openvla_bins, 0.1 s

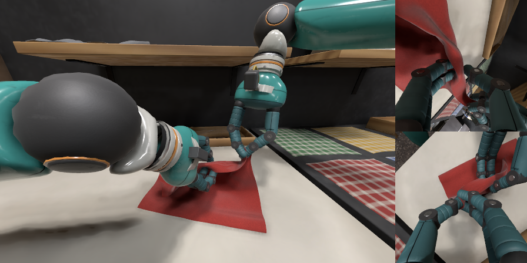R 98 38 268, -20 98 9, -83 -22 51, 0, tips 0 -2 145, 12 2 147, -12 4 147. L 25 74 295, 46 34 82, 12 -94 33, 8, tips 0 11 145, 12 -12 147, -12 -15 146. Base. Head -5 22. Camera 249, 0 -93 -38

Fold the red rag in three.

128 128 128 128 128 128 0 128 128 128 128 128 128 128 128 128 128 129 128 128 128 128 0 128 127 128 128 129 128 128 129 128 128 128 128 128 128
